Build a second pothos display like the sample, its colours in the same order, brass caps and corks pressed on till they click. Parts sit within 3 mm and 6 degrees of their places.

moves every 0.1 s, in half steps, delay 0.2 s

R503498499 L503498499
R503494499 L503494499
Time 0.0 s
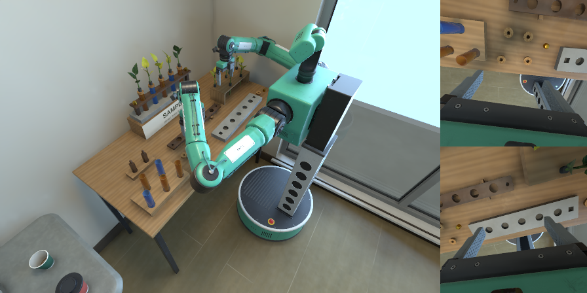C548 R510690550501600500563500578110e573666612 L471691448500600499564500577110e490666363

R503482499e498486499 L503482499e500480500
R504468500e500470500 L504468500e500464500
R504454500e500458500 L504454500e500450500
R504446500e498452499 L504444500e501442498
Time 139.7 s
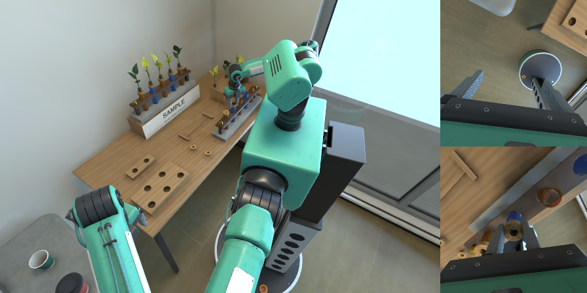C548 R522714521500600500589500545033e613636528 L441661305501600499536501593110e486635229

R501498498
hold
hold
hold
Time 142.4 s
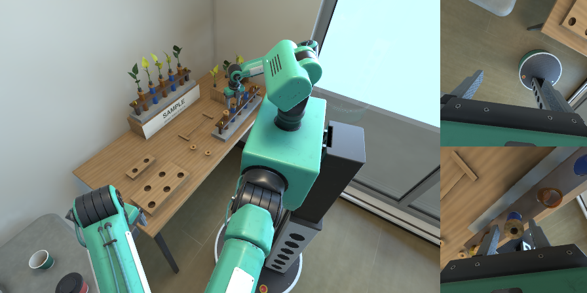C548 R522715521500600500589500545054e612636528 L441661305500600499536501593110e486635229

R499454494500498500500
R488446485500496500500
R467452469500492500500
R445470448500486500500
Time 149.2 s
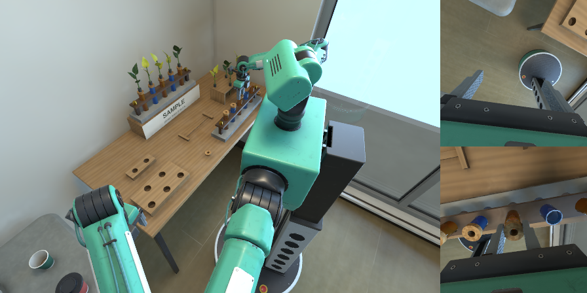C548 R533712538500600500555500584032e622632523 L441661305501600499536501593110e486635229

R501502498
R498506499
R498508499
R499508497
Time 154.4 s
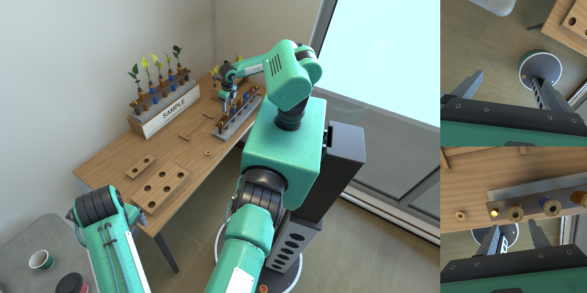C548 R509705497500600500555500583054e591645536 L441661305500600499536501593110e486635229

R448544407
R447550412
R450558415
R454566423
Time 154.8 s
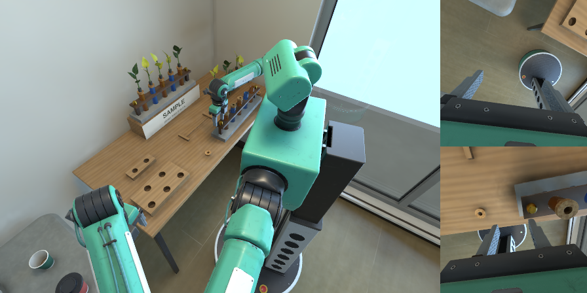C548 R498714477500600500555500583054e566657536 L441661305500600499536501593110e486635229

R461576432
R469584444
R478588460
R488576478e474536481
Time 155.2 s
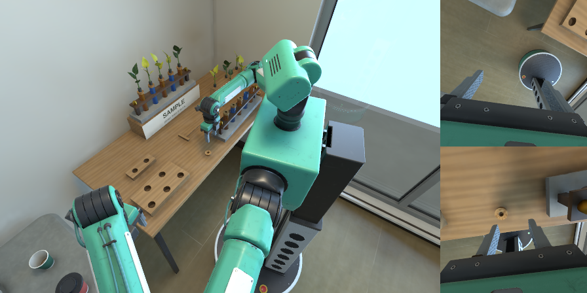C548 R488729461500600500555500583054e548670531 L440661304501600499536500593110e486635229

R497556491
R499532497
R503514499
hold
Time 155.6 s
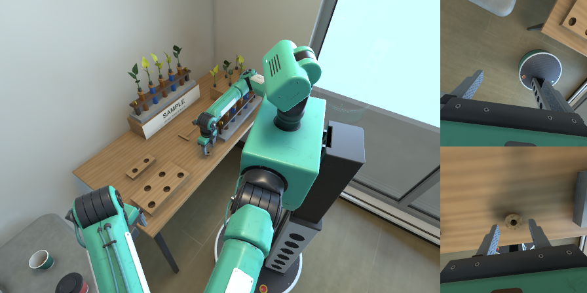C548 R486744457500600500555500583054e544676528 L440661304500600499536500593110e486635229

hold
R502498501
hold
hold
R502498504
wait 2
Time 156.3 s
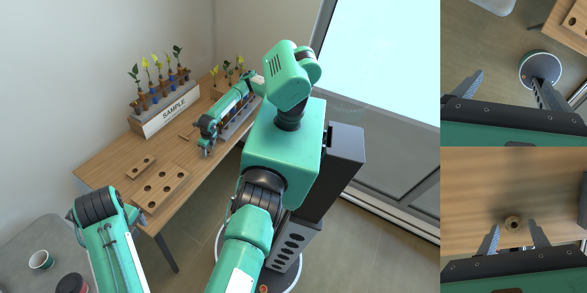C548 R486745457500600500555500583054e545676528 L440661304501600499536500593110e486635229

hold
R500510500
R500520500
R503526499
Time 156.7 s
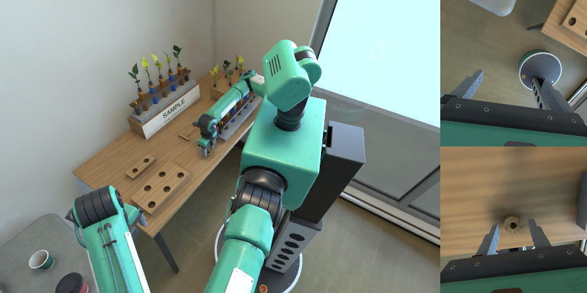C548 R486745457500600500555500583054e545677528 L441661304501600499536500593110e486635229

R502522501500500500460
R502514501500500500460
R502506501500500500460
R503502499500500500490
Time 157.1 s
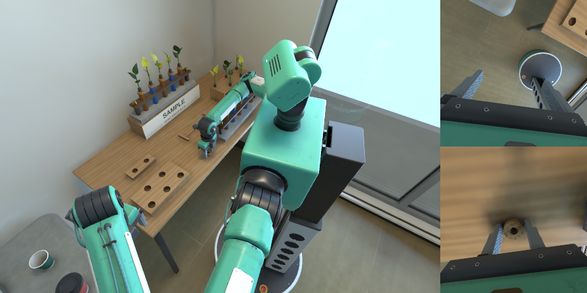C548 R485750457500600500555500583033e545678527 L441661304501600499536500593110e486635229

R503502499500500500490
R503502499500500500490
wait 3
R504482500500502500500
R504456500500504500500
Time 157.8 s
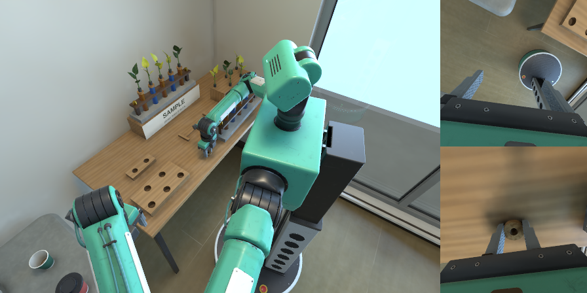C548 R485750457500600500555500583032e545678527 L441661304501600499536500593110e486635229

R507424507500506500500
R514406516500508500500
R521396530500510500500
R530398543500514500500
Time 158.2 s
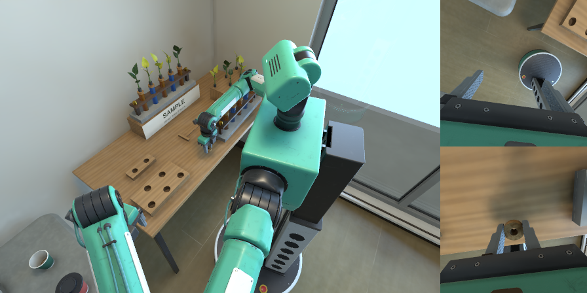C548 R487736458500600500558500581032e546673530 L440661304501600499536500593110e486635229

R539410558498514499500
R547422571498514499500
R554436582500514500500
R560450588500514500500
